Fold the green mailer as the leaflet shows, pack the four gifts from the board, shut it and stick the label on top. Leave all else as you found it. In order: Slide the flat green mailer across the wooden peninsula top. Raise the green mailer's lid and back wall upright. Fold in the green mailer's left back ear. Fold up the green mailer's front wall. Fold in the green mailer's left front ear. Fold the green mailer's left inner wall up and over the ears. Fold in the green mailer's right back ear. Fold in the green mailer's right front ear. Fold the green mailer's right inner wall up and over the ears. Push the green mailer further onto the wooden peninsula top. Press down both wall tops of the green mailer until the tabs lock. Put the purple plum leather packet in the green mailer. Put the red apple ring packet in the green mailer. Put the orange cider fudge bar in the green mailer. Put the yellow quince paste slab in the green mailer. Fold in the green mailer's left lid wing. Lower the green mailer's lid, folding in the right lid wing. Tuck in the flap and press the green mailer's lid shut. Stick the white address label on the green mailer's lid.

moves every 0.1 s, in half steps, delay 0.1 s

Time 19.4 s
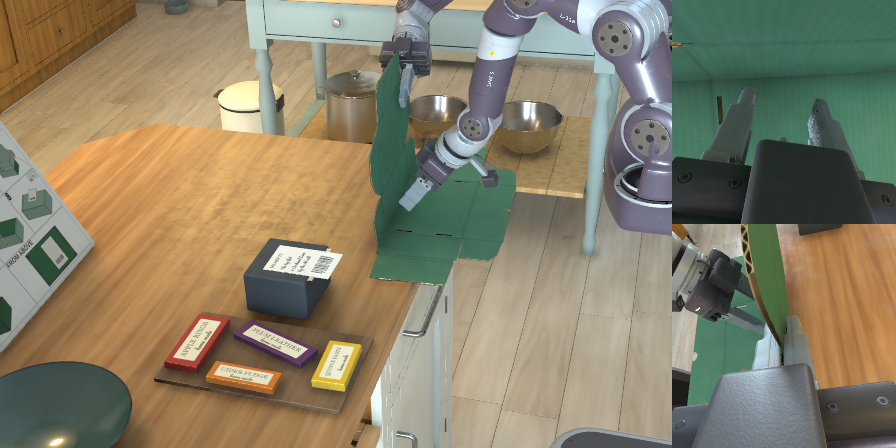C531 R515699695479552417404503526007e580633718 L519735662451581531548495588050e567623630

R503506497 L463492384535508483485
L464496386535510483500
L461496389535512485488
L437498423532512495500
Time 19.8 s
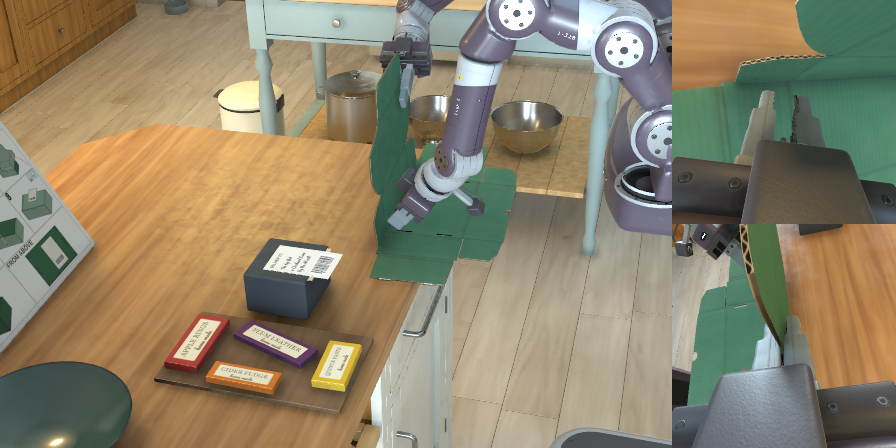C531 R515699695479552417404503526007e580633718 L511733638461576553550469581019e555623605

L407500469527512507495
L414510534520512504500
L443518582517514493500
L498514571507508489500
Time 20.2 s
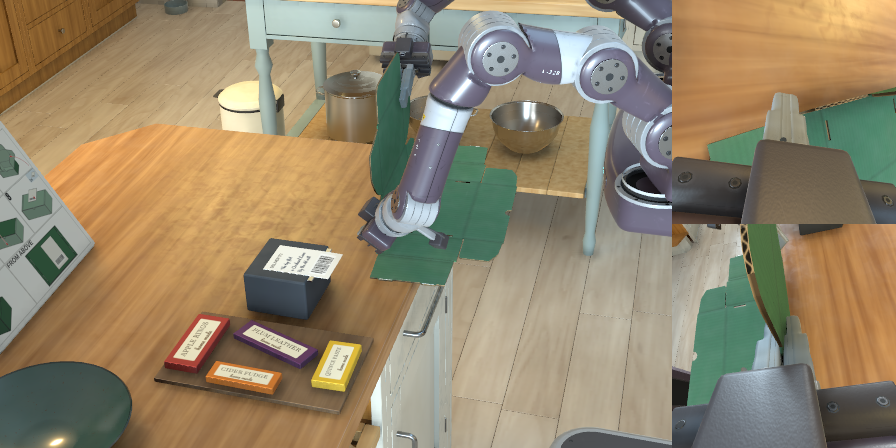C531 R515699694479552417404503527007e580633718 L495734630468564570556453569000e545635592

L547504524498502494500
L585494500493496498500
L602492505491494497500
L595496532490494495500
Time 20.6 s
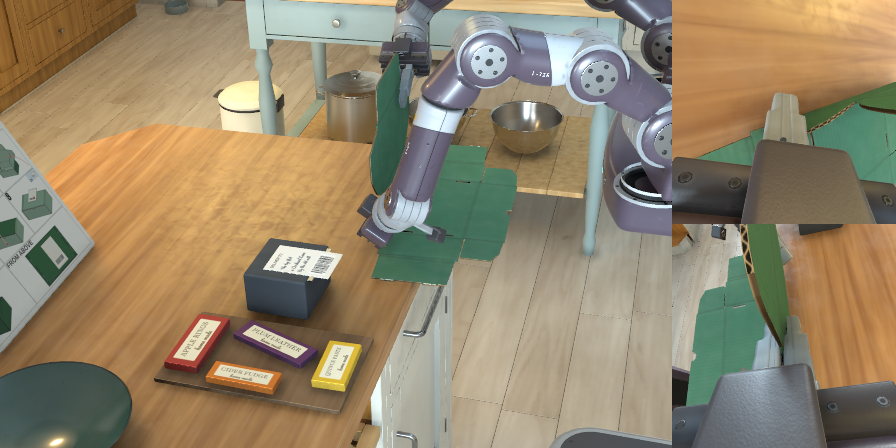C531 R515699694479552417404503526007e580633718 L501736638473564572554449567000e545635596

L575498557488494495500
L550500569486494496500
L527500563486494496500
L510502555486494496500
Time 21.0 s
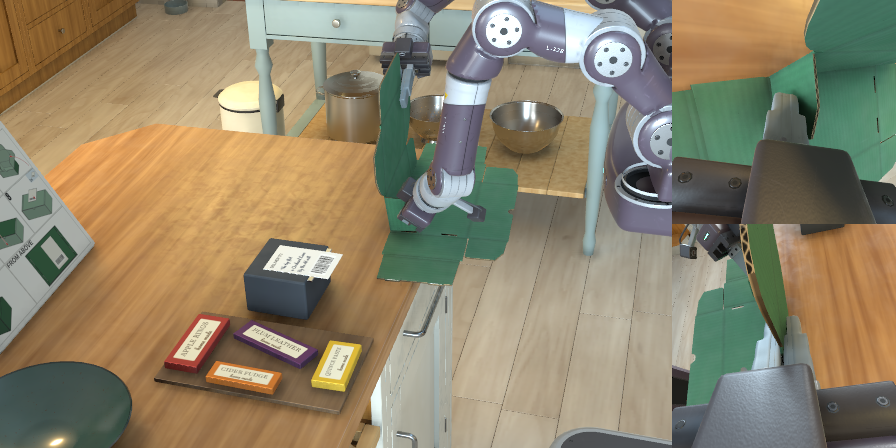C531 R515699694480552417403503526007e580633718 L516735647471571564549453574000e552627607

L499502552486494496500
L486500546489496497500
L482500537491496497500
L486500523
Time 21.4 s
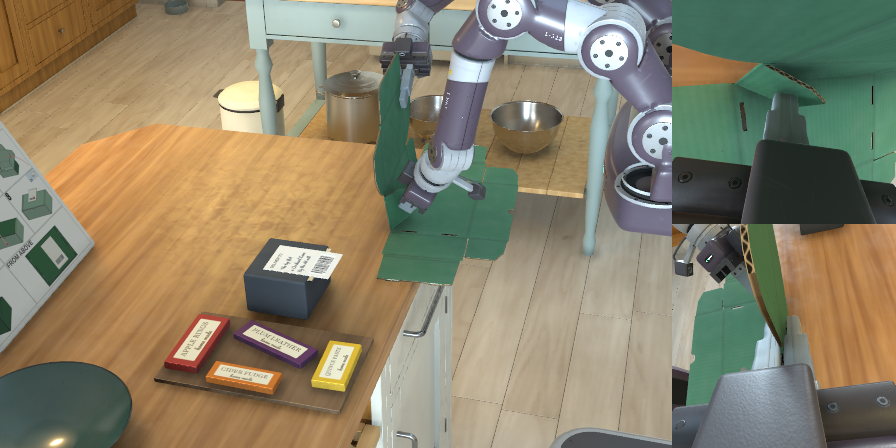C531 R515699694479552417404503526007e580633718 L516736657471578556545460580000e555625617

L494496508
L515468481500494500500
L537436458501486498510
L559440466507464494506
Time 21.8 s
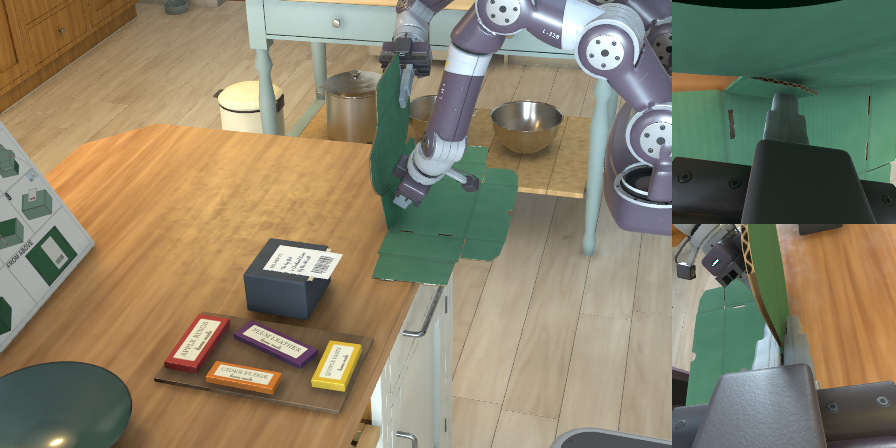C531 R514699695479552417404503526007e580633718 L515734659470579553542461582000e557623619

L572468491513440488514
L578494510514426485500
L578506517514422483524e561492557
L575508515514422483500e559496566
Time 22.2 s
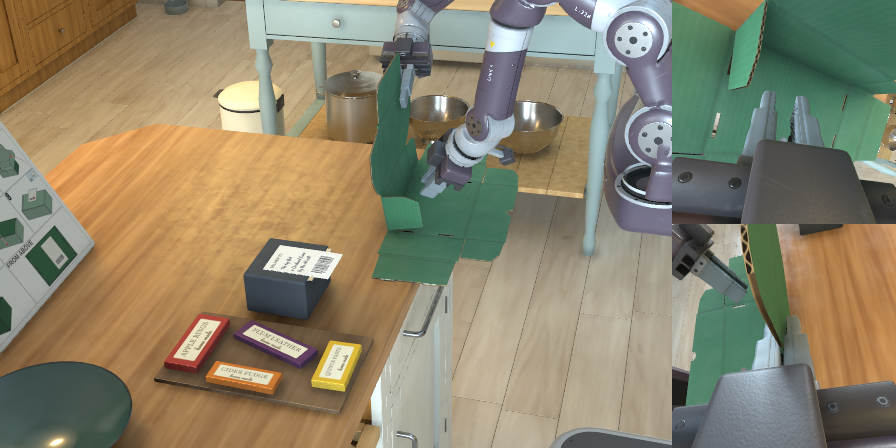C531 R515699694479552417404503526007e580633718 L529726656457578545507453588017e571614620

L575508513514420485515e562496569
Re496506501 L575508513514420485500e564498569
L575508515514422483514
L576508517516422483500
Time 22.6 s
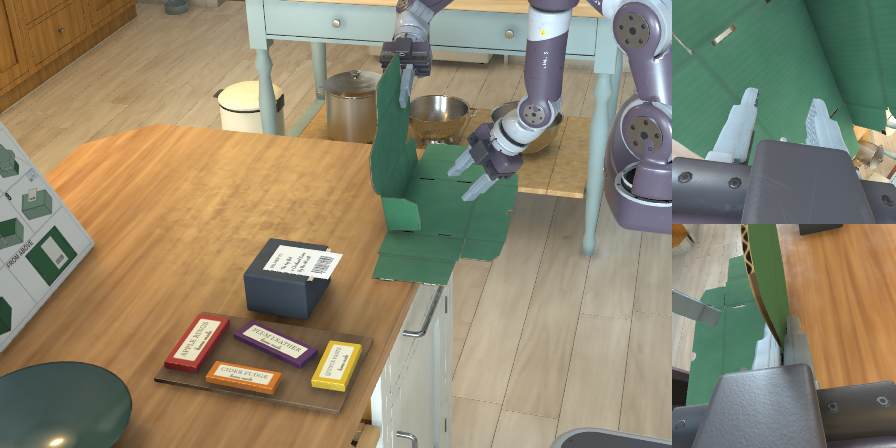C531 R515699694479552417404503526007e580633718 L544728659446580525455447572046e584613634

L576512517514422483514
L566538520511436486500
L551570524508454491506
L530562516505474494500
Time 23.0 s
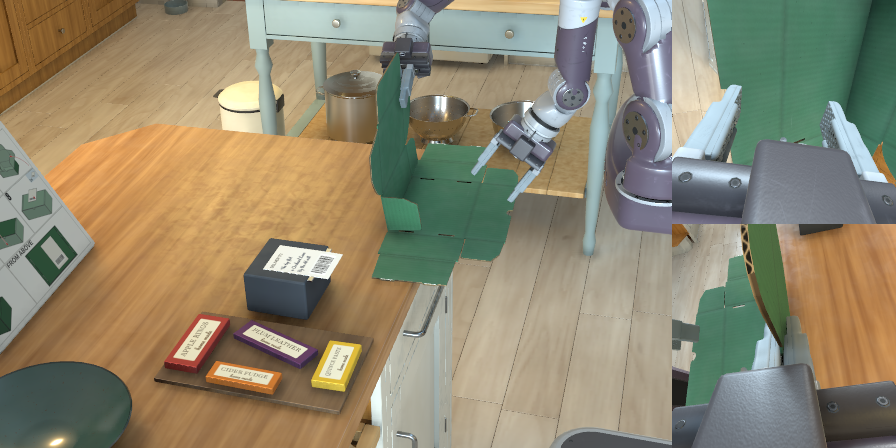C531 R515699694479552417404503526007e580633718 L559732663447585504421449533074e595615647

L512528507
hold
hold
hold
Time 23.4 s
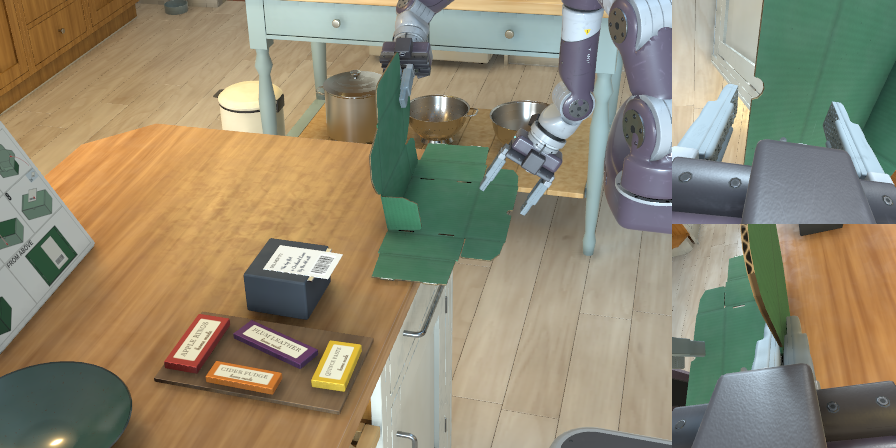C531 R515699695479552417404503526007e580633718 L563740665448586499416450523080e597622654

hold
R507506496 L491522497501500502500
R509506495 L484544494501500504490
R509506495 L480540496504500507500
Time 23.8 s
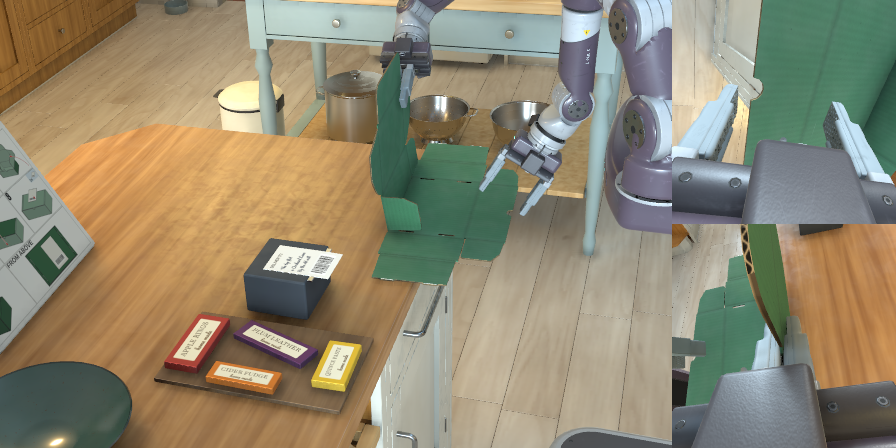C531 R515699694479552417404502526007e580633718 L562741665448586499417450523080e596623654

L484522496505500509486
L497498497502500508500
L506478498502500506475
L506466498500500500500
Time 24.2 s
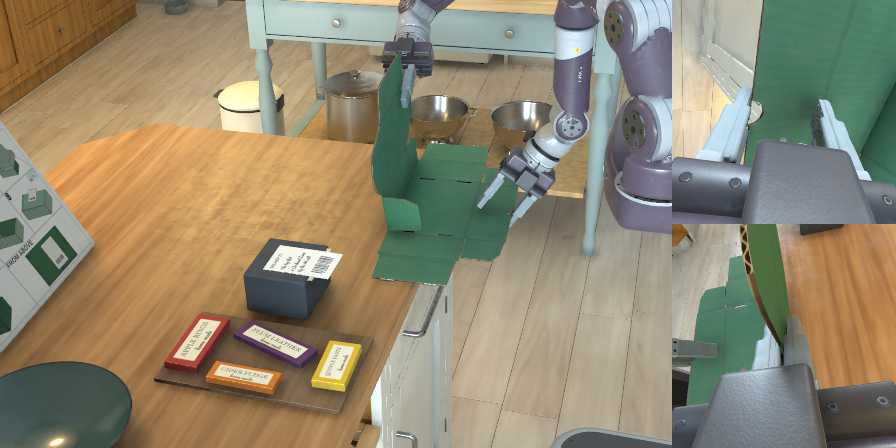C531 R515699694479552417404502526007e580632717 L559747664444583501419445522056e594630657

L494462502498500494489
L484462501495500485500
L474462504494500479490
L468468505491498471500
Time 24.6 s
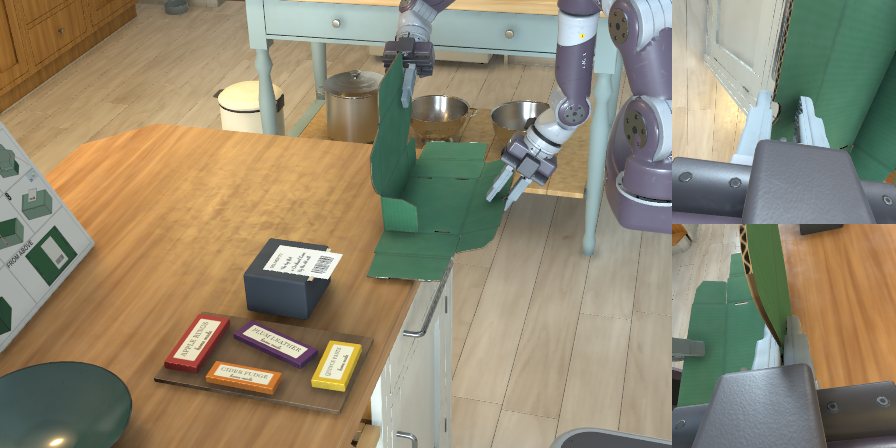C531 R516699694478552417404502527007e580632718 L559740664448585500417449523023e594622653

L467474508490498465500
L464480511492500465495
L456486513492500467500
L452490514494500473503
